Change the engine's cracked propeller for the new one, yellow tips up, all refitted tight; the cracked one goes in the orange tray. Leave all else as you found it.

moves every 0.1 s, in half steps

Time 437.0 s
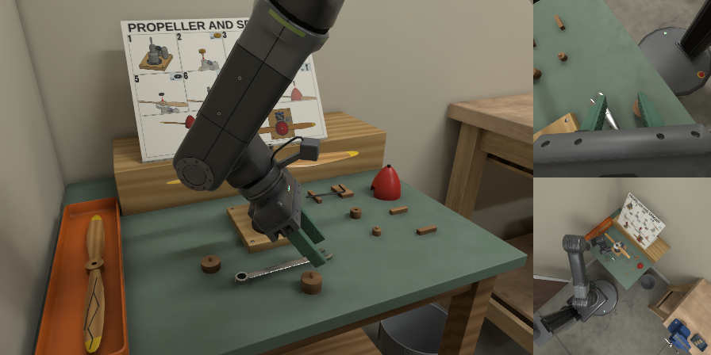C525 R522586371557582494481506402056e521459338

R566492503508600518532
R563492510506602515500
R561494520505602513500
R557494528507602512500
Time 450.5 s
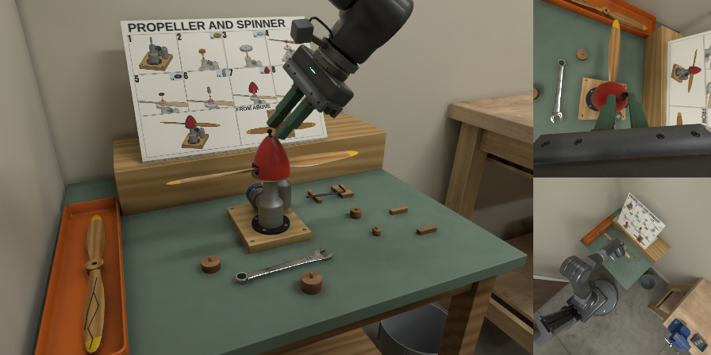C525 R503548402439578512456454577018e565432337

R502494499556418474500
R499494498555416475500
R502494499553414476500
R499494498551412476500
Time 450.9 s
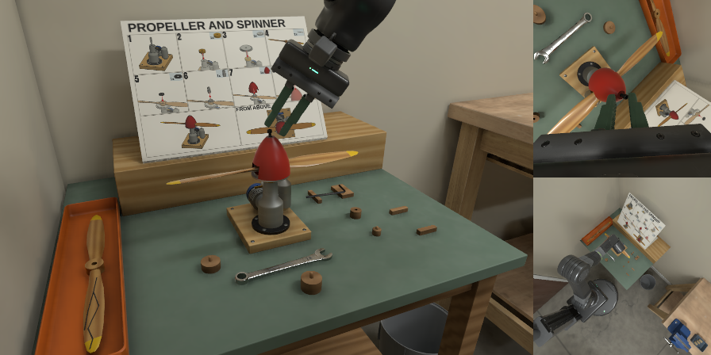C525 R503547402449586510414449503018e563432335

R499494498549412477500
R499494498546410476500
R499494498543410478500
R500494500541408478500
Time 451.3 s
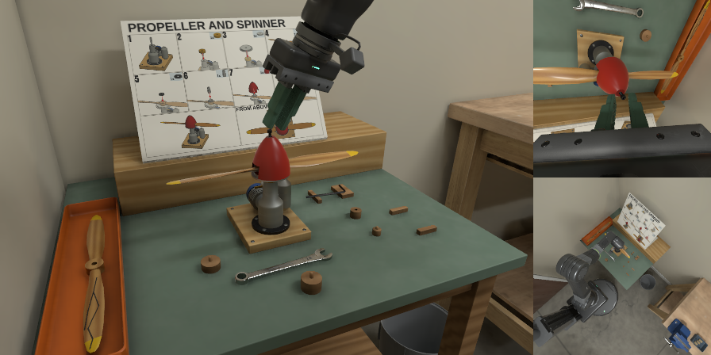C525 R503546402457590508425470441018e561433334

R500492500538406477500
R499492498536404478500
R499494498533404480500
R501494497530404479500
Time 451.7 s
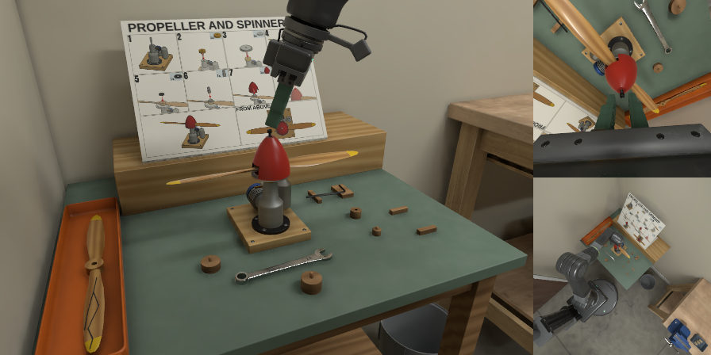C525 R502544402469595506490503401018e559433334

R502492499528402479500
R500492500525400481500
R499494498523400482500
R499494498521400483500
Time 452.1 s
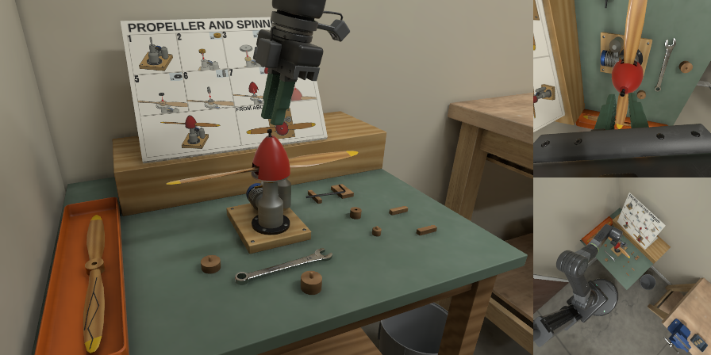C525 R502543402479598504561516423018e556434334

R501492497516400482500
R502492499515398483500
R502496499513398484500
R501496497509398485500
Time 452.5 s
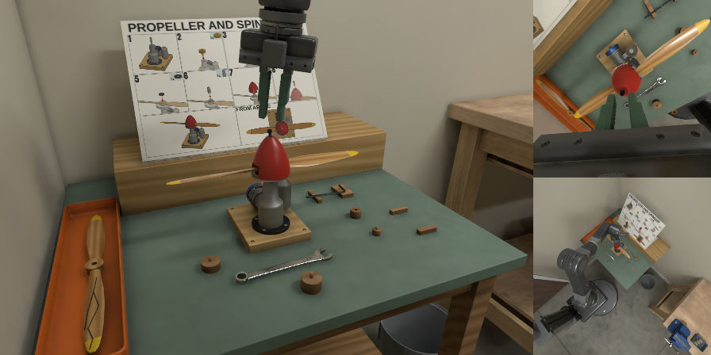C525 R502542402490599502599510488018e553436335

R501496497506398484500
R504496498505400485500
R504504498501414487500
R500518500499448492500
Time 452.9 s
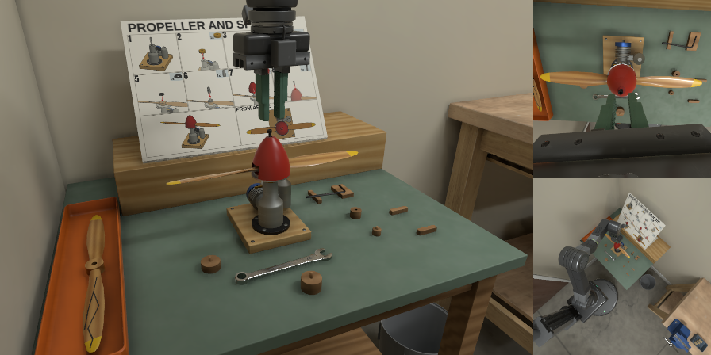C525 R502543402500600500585500552018e550438336

R498526501499478498500
R499516498
hold
R503498497500500500500
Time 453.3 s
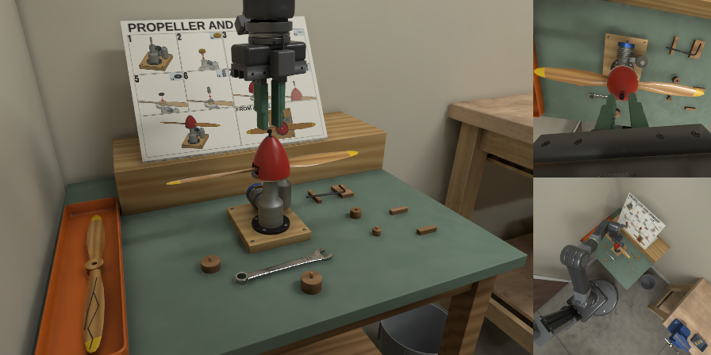C525 R501546402500600500583500556018e548440338

hold
R502502499
R502508499
R502512499500500500482
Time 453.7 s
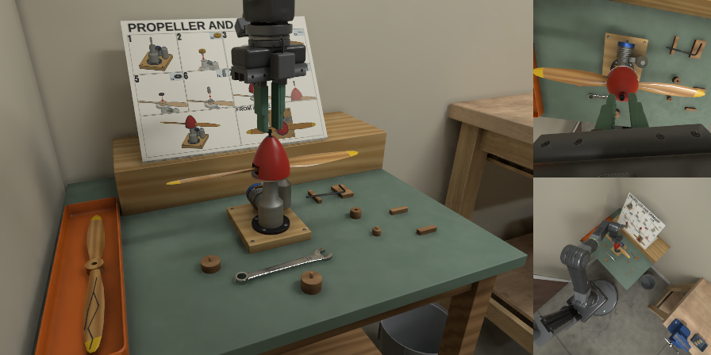C525 R501547402500600500582500557018e548440338

hold
hold
hold
hold
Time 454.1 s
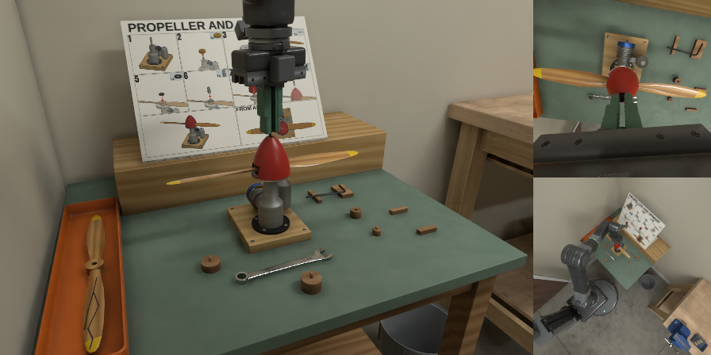C525 R501548402500600500582500557007e547440338

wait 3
R502500499
R502504499
R502506499
hold
hold
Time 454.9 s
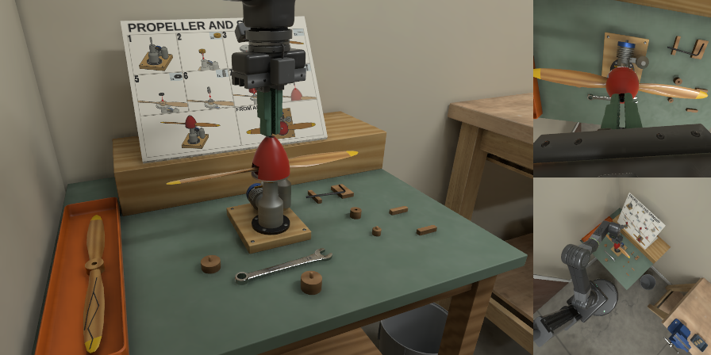C525 R501549402500600500582500557007e547441339

R502500499502546499500
R502500499502592499500
R502500499501610502500
R502500499501612502500
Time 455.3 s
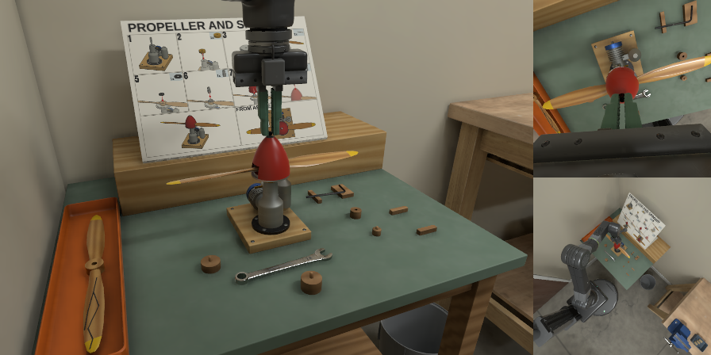C525 R501549402500600500599500517007e547440339

R502500499500612500500
R504500498500612500500
R504500498500612500500
R504500498500612500500
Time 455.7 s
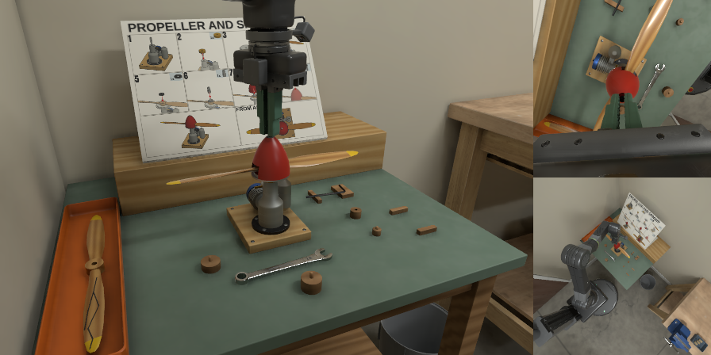C525 R501549402500600500579500438007e547440339

R504500498500612500500
R504500498500612500500
R504500498500612500500
R504500498500612500500
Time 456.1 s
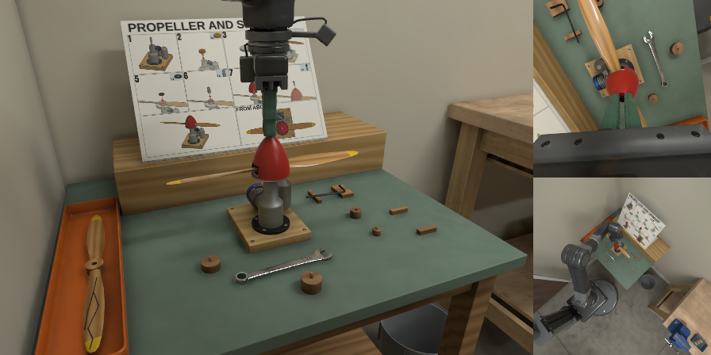C525 R501549403500600500497500400007e547440339

R504500498500612500500
R504500498500612500500
R504500498500612500500
R504500498500612500500
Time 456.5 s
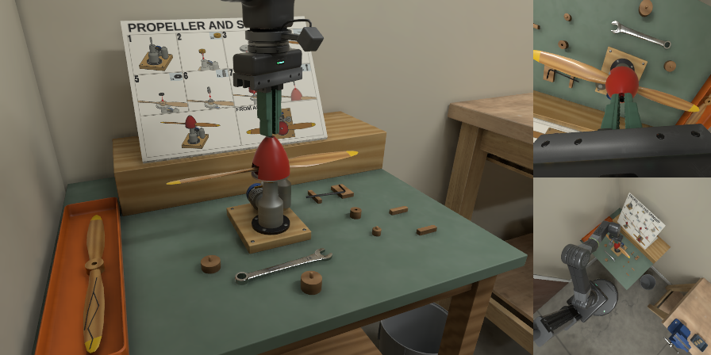C525 R501549403500600500424501435007e547441339

R504500498500612500500
R503500497501612502500
R503500497501612502500
R503500497498610501500
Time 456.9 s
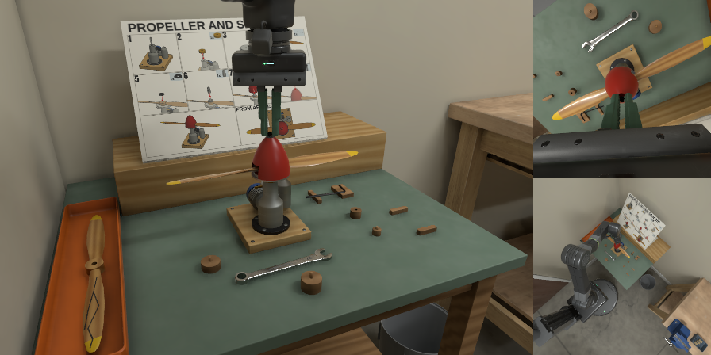C525 R501549403500600501400500503007e547440339

R503500497498610501500
R503500497500612500500
R503500497500612500500
R501500497501612502500
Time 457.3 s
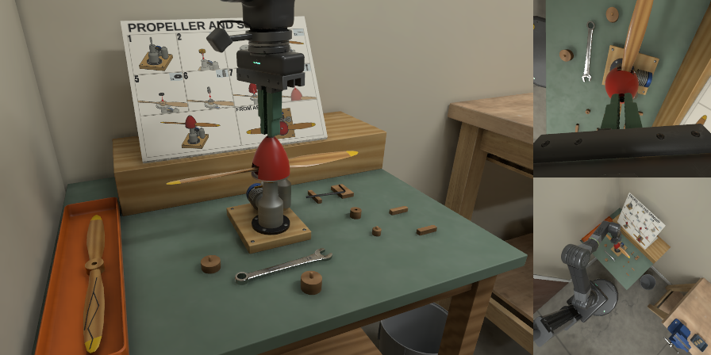C525 R502549403501600500443500582007e547441339

R501500497501612502500
R501500497501612502500
R502500499500612500500
R502498499500604500514
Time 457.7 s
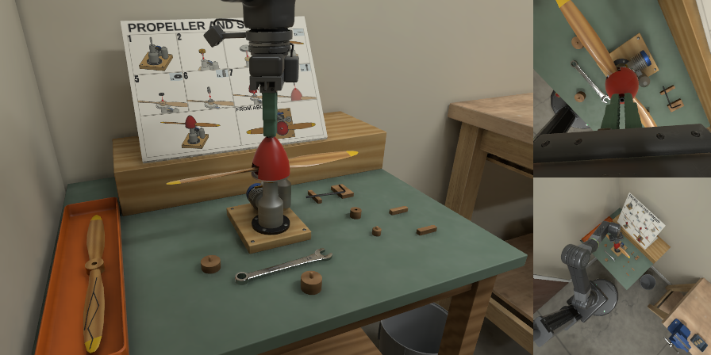C525 R502549403500600500522500598007e547441339

R502498499501566502511
R502498499501524502500
hold
hold
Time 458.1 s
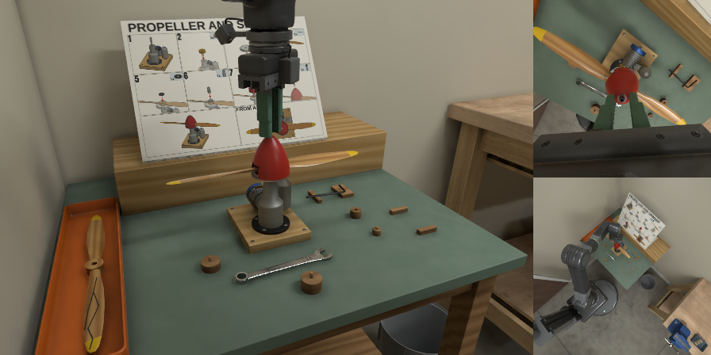C525 R501549403500600500550500587018e547440339

hold
hold
hold
R501498497500454500500
R502500499500408500500
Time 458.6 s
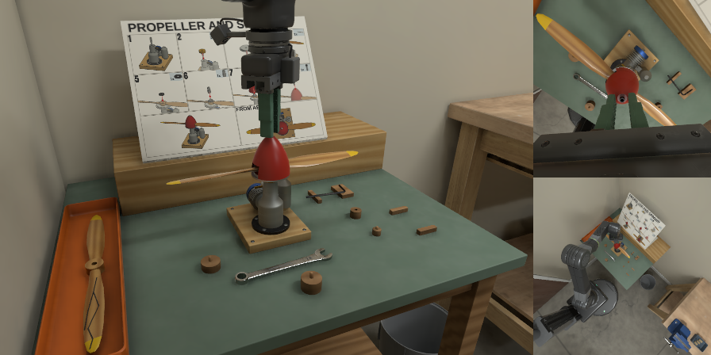C525 R501549402500600500528500596018e547440339

R502500499500390500500
R504498498500388500500
R504498498500388500500
R502498499500388500500
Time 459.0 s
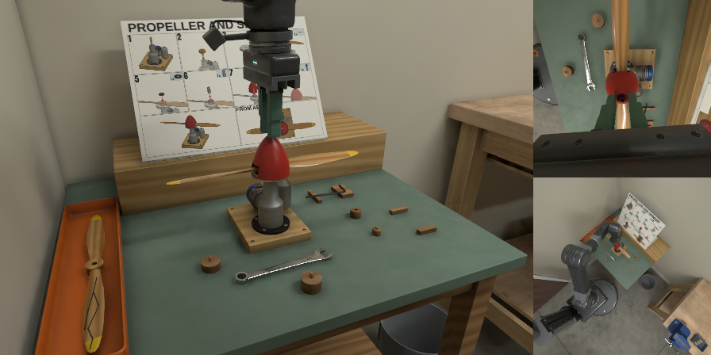C525 R502549403500600500457500590018e547440339

R502498499500388500500
R501498497500388500500
R503498497500388500500
R502498499500388500500
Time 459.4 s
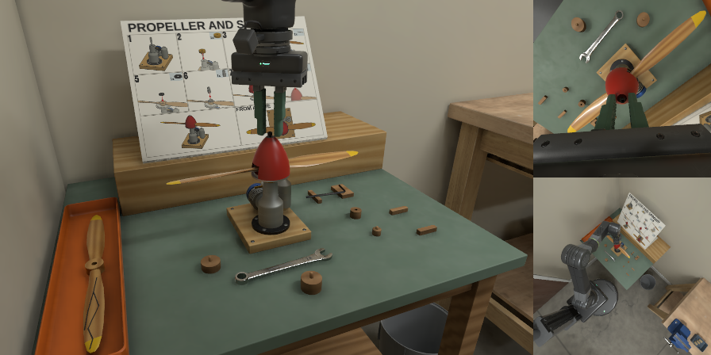C525 R501549402500600500404500529018e547440339

R502498499500388500500
R502498499500388500500
R504498498500388500500
R504498498502388499500
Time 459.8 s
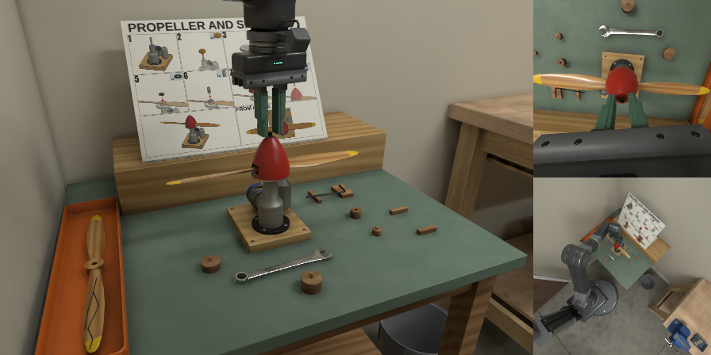C525 R502549403500600500420500440018e547440339

R502498499502388499500
R502498499500388500500
R502500499500388500500
R502500499500390500500
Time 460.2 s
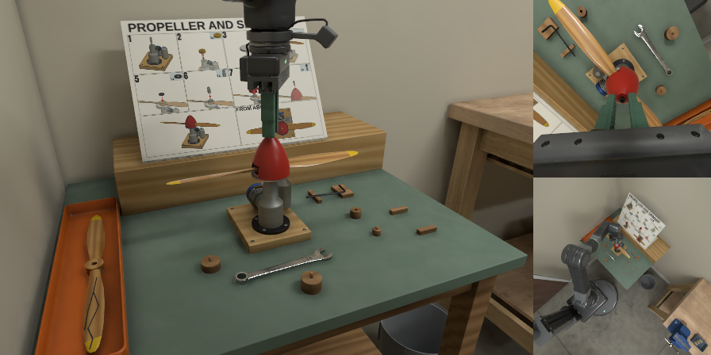C525 R501549403500600500480500402018e547440339

R501498497500390500500
R502498499500388500500
R504498498502388499500
R504498498502388499500
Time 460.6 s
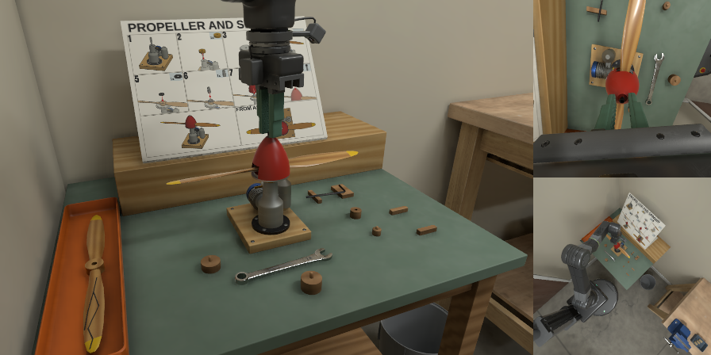C525 R502549403500600500567500426018e547441339

R501498497500388500500
R502498499500388500500
R502498499500388500500
R502498499500388500500
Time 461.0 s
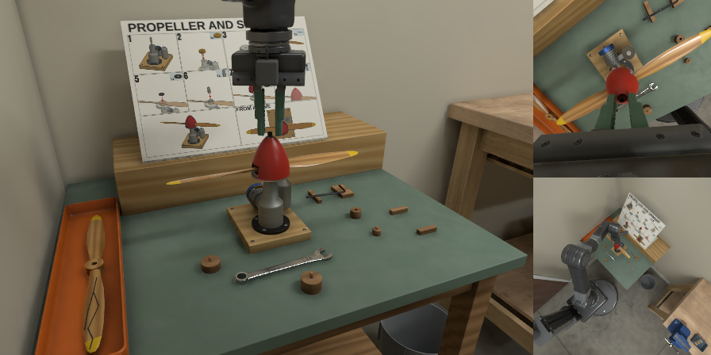C525 R501549403500600500599500489018e547441339

R502498499500388500500
R502498499500396500500
R504498498500434500500
hold
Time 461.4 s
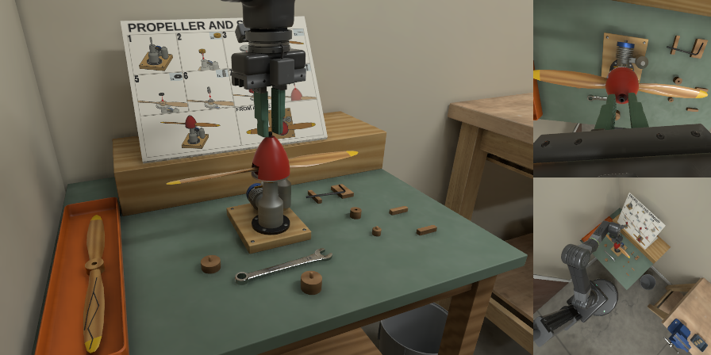C525 R502549403500600500582500557018e547441339

hold
R502498499501500502482
hold
R502498499500500500500
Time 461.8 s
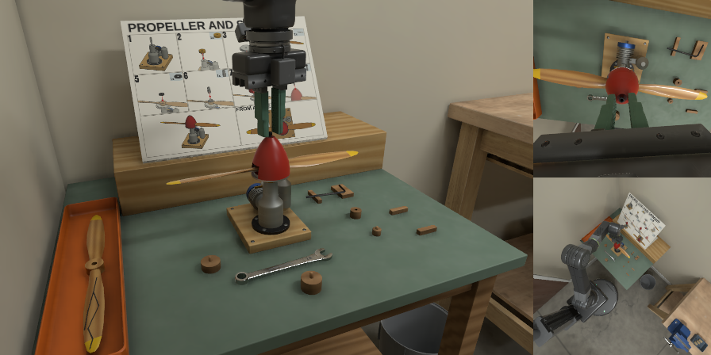C525 R501549403500600500582500557010e547440339

hold
hold
hold
R502498499500508500500
R504500498500546500500
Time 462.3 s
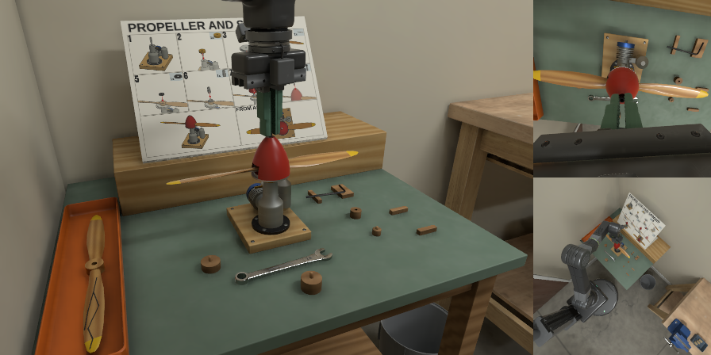C525 R501549403500600500586500552007e547441339

R504500498500588500500
R502500499500608500500
R502500499500612500500
R504500498500612500500
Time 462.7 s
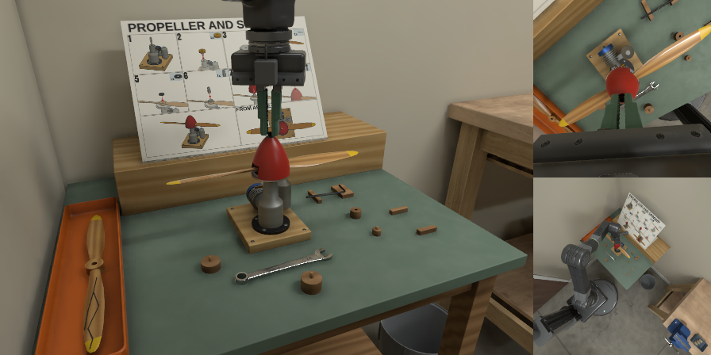C525 R501549403500600500597500475007e547441339

R504500498500612500500
R504500498500612500500
R504500498500612500500
R504500498500612500500
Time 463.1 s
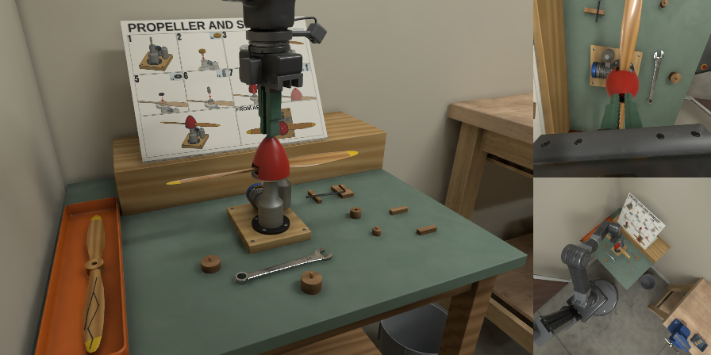C525 R501549403500600500547500412007e547441339

R504500498500612500500
R504500498500610500500
R504500498500610500500
R504500498500612500500
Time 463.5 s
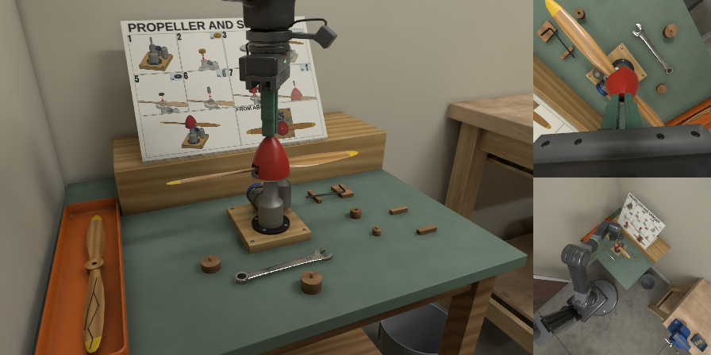C525 R501549403500600500477500403007e547441339

R504500498500612500500
R504500498500612500500
R504500498500612500500
R504500498500612500500
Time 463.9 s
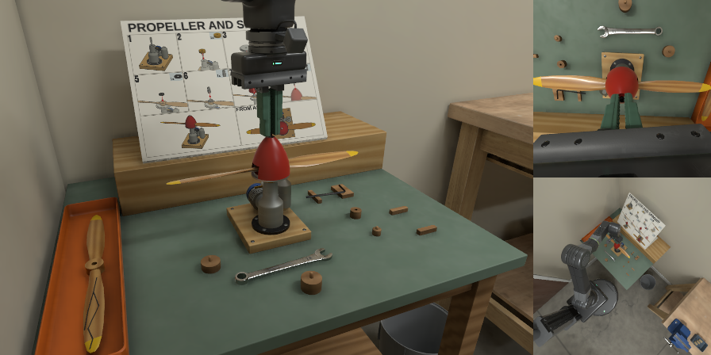C525 R501549403500600500408500461007e547441339

R504500498500612500500
R504500498500612500500
R504500498500612500500
R504500498500612500500
